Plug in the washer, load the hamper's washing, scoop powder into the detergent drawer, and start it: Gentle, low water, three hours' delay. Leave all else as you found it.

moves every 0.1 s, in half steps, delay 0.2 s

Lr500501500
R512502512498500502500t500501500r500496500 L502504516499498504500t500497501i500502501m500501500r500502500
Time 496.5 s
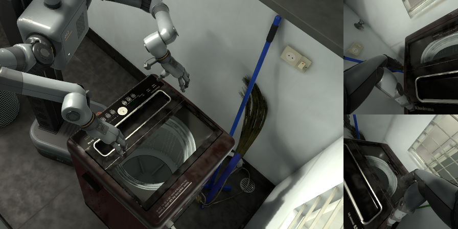C559 R483784382499600500596501471096t517487622i529606624m506607625r482607621e373721407 L542798463500600500404500529096t517513622i529394623m506393625r482393621e514773558

R533504532495500507500t500515504i500492503m500495501r501494500 L504512542496496513500t500490503i500506502m500503501r500503500
R554508553492500513500t500502501i500498501m500497500r500498500 L508522572491494521500t500497501i500501500m500501500
R571512571490498518500t500504501i500496501m500495500r500496500 L511530593490494528500t500485503i499509502m500507500r500503500
R575516574490498514500t500502500i500496500m500492500r500495500 L513536603488492530500t500502499i500501500m500501499e473540593
R566520569491500509500t500503500i500495500m500495500 L508542600488492530500t500502499r500501500e464542590
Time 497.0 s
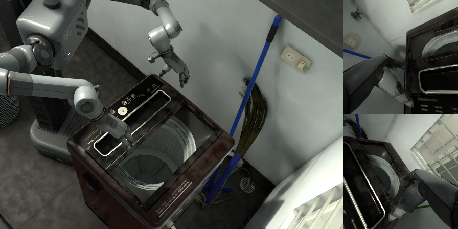C559 R493785392490599495595508471093t517493624i529602625m506603625r482602621e384726396 L543802476487599494404489526090t517505624i529399625m506396625r482397621e512778571

R560524570493498507500t500508500i499492500m500492500r500495500e619642427 L501552595490492528500t500505499i500498499m500501500r500502500e458540587
R561524576495494507500i500496500m500495500r500495500 L498560589489492524500m500501501r500501500
R565520586495492509500t500505499i499493500m500491500r501490500 L493572582491492521500t500498500m500501500r500503500
R565514588497492508500t500505499i499491500m500495500r500495500 L491580576491490521500t500491501i500504501m500502500r500504500
R543510575501490504500t500509499i499490499m500491499r501492500 L488584570493490519500t500499500i500503500r500503500
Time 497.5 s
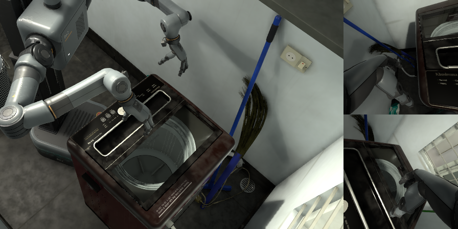C559 R510791411483598489595514473073t517503624i528592625m506592625r483592621e416759381 L543816500465592482407469521090t517506624i528400625m506398625r483399621e500788594

R508508553506486497500t500509500i500497500m500495500 L483588563494490517500t500495501i500505501m500502500r500503500
R488504530507488493500t500503500i500496500m500495500 L478588556494490515500t500481501i499511501m500506500e445532542
R487500510t500503500m500499500r500496500 L473588550494488513500t500500499i500499500m500501500r500502500
R496500503t501516498i499489499m500495499 L473592548494488513500t500492500i500505500m500504500r500502500
Rt500501500i500499500m500498500 L477594550496488513500t500509498i500497499r500502500
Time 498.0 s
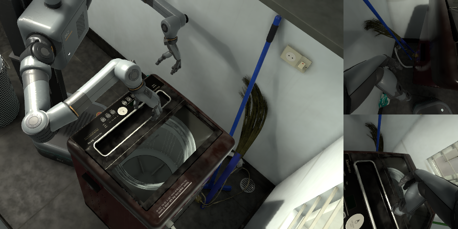C559 R514792424485598490597513482055t517511624i527582625m506583625r484583621e425764382 L538840517453584472412456515069t517491625i528409626m506403625r483404621e486795607

Rt500509499i500496500m500495500 L475596550495488511500t500499500i500500499r500503500
Rt499493500i500504500m500500501 L470594547495488511500t501483499i500508500m500507500r500504500
Rm500501500 L466592545497488510500t500503500i500499500m500501500
L464592544497488508500t500491499i500507500m500505500r500503500e453524513
L464592544497488508500t500509499i500499499m500502500e453526511
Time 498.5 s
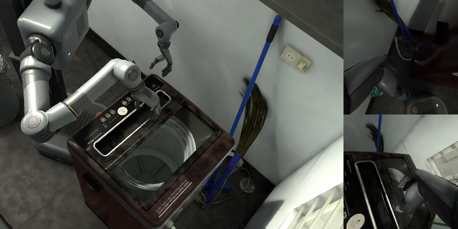C559 R514793424484598490597514482048t517515623i527579625m506580625r484582621e425764382 L530865529448577463416447507060t517487625i527412625m506409625r483408621e474800613

L464592544499488508500t500506499i500497499m500501500r500501500e456524506
L464590544499486506500t500505500i500499500m500501500r500502500
L463586540499486506500t500502500i500501500r500501500
L467576535501488506500i500501500r500503500
L472562528501490506500t500487499i499507500m500504499
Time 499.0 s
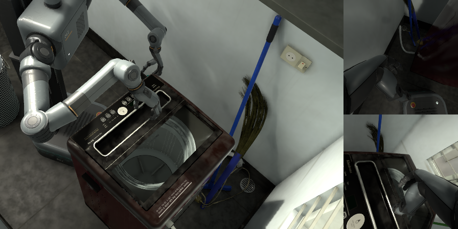C559 R514793424484598490597514482052t516513623i527581625m506581624r484581621e425764382 L521889540448572455419441499066t517494624i527412625m506411625r484411621e462807615

L481542521t500499500i500502500m500503500
Lt500491500i499507500m500504500r500501500
L498502500t500505500i500498500m500500501
Li500498500m500499500
hold
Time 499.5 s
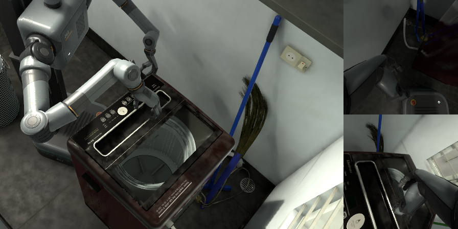C559 R514793424484598490597514482052t516513623i527581625m506581624r484581621e425764382 L517898545448571453421439495054t517487624i527417625m506415625r484413621e459809614

hold
hold
L501498496498496500500
L504496485490488503500
L506494471483476506500
L509492460477464511500e489514493
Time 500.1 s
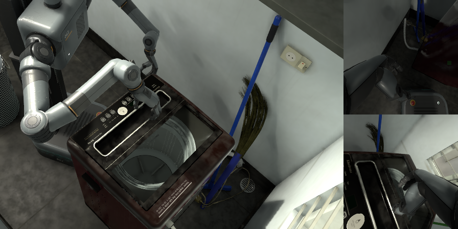C559 R514793424484598490597514482052t516513623i527581625m506581624r484581621e425764382 L517898543449569449422438494062t517492624i527414625m506413624r484413621e458810614

L516488453470452516500e489516492
L526482452463440521500e482520488
L536480456455428527500e476524485
L548482465452416531500e471528482
L556488484449406540500e469530478
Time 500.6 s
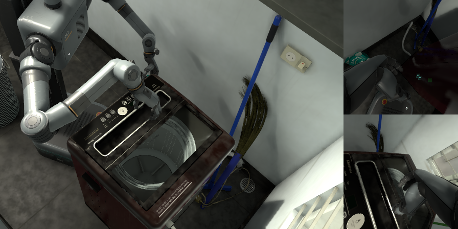C559 R514793424484598490597514482052t516513623i527581625m506581624r484581621e425764382 L524893530474540412441422482062t517492624i527414625m506413624r484413621e454815611

L563498505446398546500e464530475
L561516532443392553500e462530473
L553538559444386558500e460530471
L534564582443380565500e457530468
L510588598443378569500e455528466
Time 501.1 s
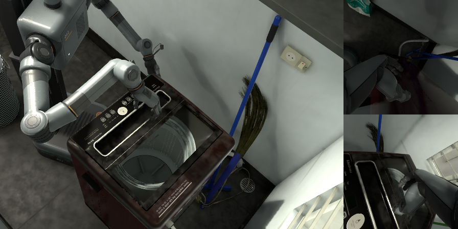C559 R514793424484598490597514482052t516513623i527581625m506581624r484581621e425764382 L542893534555500416497400498062t517492624i527414625m506413624r484413621e445823604

L476606604443378571500e454526464
L446616601443376571500
L410626590446378572500
L379628572448384572500
L359620548453390567500
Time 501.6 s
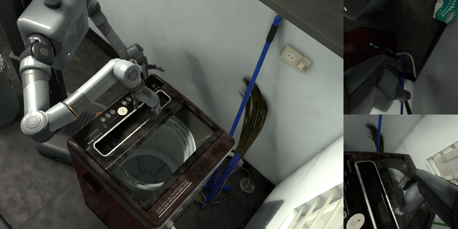C559 R514793424484598490597514482052t516513623i527581625m506581624r484581621e425764382 L535923564594533506521428566062t517492624i527414625m506413624r484413621e433829594

L346608526459398564500e458514460
L343592502464408562500e462510463
L350572485470420557500e469506470
L367556476473432550500e474504475
L389538471478444542500e481504478
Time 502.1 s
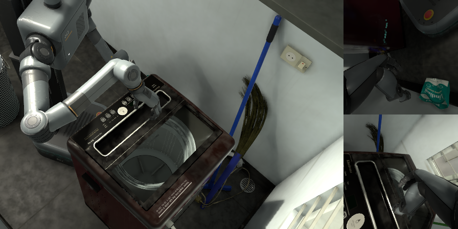C559 R514793424484598490597514482052t516513623i527581625m506581624r484581621e425764382 L493952570530584544479461589062t517492624i527414625m506413624r484413621e423832585

L413526472484456533500e486502484
L438516476489468524500
L464508487494484515500
L487502496
L500500500500498500500
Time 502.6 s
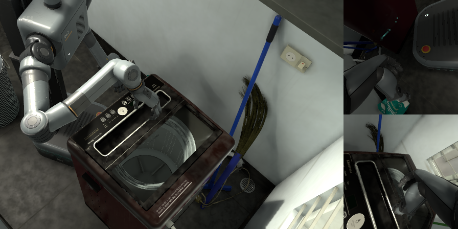C559 R514793424484598490597514482052t516513623i527581625m506581624r484581621e425764382 L471959564491593535457464583062t517492624i527414625m506413624r484413621e419833581

hold
L500500500500500500500
hold
R500510500e500506500 L500510500e500510502
R500526500e500522500 L500526500e500526500
R500536500e500536500 L500534500e498536500
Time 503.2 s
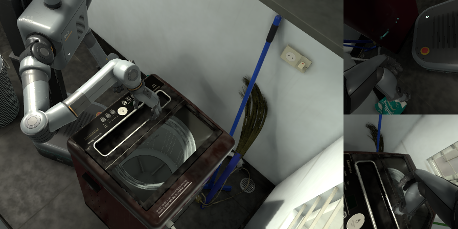C559 R514793424484598490597514482052t516513623i527581625m506581624r484581621e425764382 L471960564491593535456464583062t517492624i527414625m506413624r484413621e419833581

R500532500e500534500 L502532500e498534500
R500520500e500520500 L500520500e498522502
Le500506502
hold
hold
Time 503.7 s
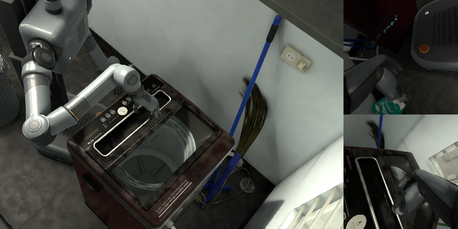C559 R514800424484598490597514482052t516513623i527581625m506581624r484581621e425771382 L471967564491593535457464583062t517492624i527414625m506413624r484413621e419840581

hold
R500500500
B500500498
B500500494
B500500488
B499500481
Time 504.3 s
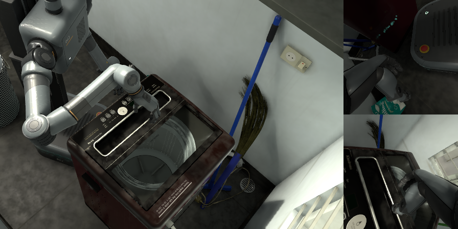C559 R514800424484598490597514482052t517513623i527581625m506581624r484581621e424771382 L471967563491593535457464583062t517492624i527414625m506413624r484413621e420840581

B499500474
R498500498 B499500468
B499500463
B498500458
B498500453
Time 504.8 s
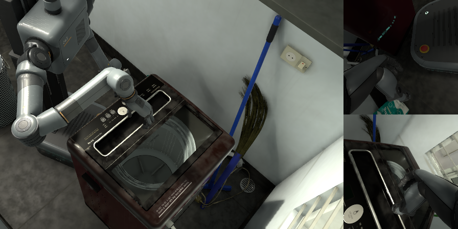C559 R505800414484598491595514473052t517513623i527581625m506581624r484581621e411770381 L475967558494593536464464586062t517492624i527414625m506413624r484413621e426840579

B498500448
R498498498 B498500444
B497500439
L502500498 B497500434
B497500430
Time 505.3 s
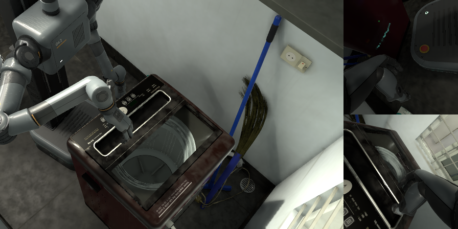C559 R484800398482598495589514456052t517513623i527581625m506581624r484581621e383770383 L481967544501593536481464591062t517492624i527414625m506413624r484413621e438840575

B498500427
L500500500500502500500 B497500424
B497500421
R498500500 B497500418
B497500415
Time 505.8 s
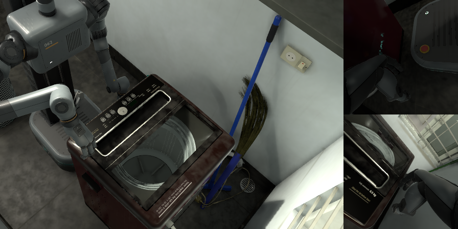C559 R450800381481598500574514434052t517513623i527581625m506581624r484581621e348770394 L486967523511593535507464593062t517492624i527414625m506413624r484413621e452840564

B496500414
B496500413
B497500413
B497500411
B497500412
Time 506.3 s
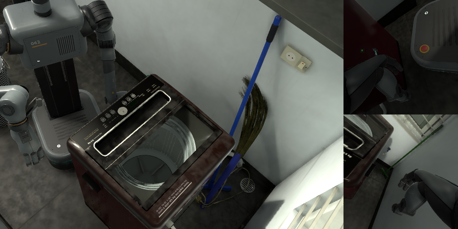C559 R405800375482598505550514414052t517513623i527581625m506581624r484581621e312770419 L484967499521593530535464587062t517492624i527414625m506413624r484413621e465840547

B496500413
B496500414
B497500415
B497500417
B497500419
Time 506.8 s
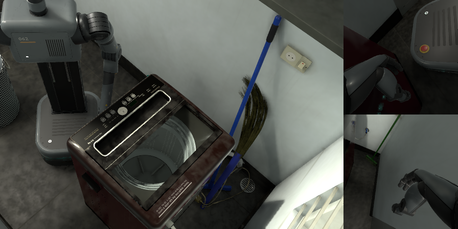C559 R360800383485598511520514403052t517513623i527581625m506581624r484581621e286770454 L474967475529593522561464571062t517492624i527414625m506413624r484413621e471840527

B497500423
B497500426
B497500429
R502500500 B497500433
L500500502 B497500437
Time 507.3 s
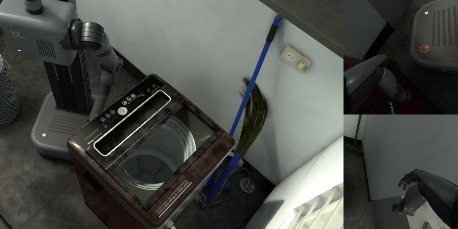C559 R323800401489598515491514401052t517513623i527581625m506581624r484581621e273770490 L459967458534593512579464551062t517492624i527414625m506413624r484413621e471840509

B498500442
B498500447
B498500452
B498500458
R502498500 B498500463
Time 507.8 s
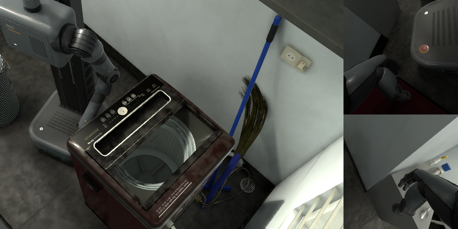C559 R300800422492598517470514406052t517513623i527581625m506581624r484581621e270770519 L445967448536593505588464532062t517492624i527414625m506413624r484413621e468840496

B499500469
R502500498 L502500500 B499500475
L502500500500498500500 B499500480
B499500487
R502500500 B500500492
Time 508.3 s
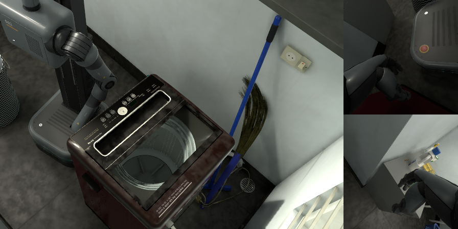C559 R290800436494598518459514410052t517513623i527581625m506581624r484581621e271770533 L436967444536593500591464521062t517492624i527414625m506413624r484413621e466840489

B499500499
B497500506
B493500514
R502498502 B489500522
B485500529
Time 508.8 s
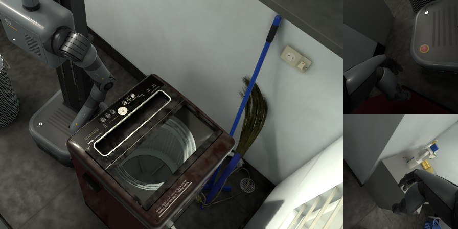C559 R289800437494598518458514410052t517513623i527581625m506581624r484581621e272771534 L436967444537593500591464521062t517492624i527414625m506413624r484413621e466840490

L502500502 B482499535
R502498500 B478499542
B474499547
R502500500 B471499552
R502500502500498500500 B469498558
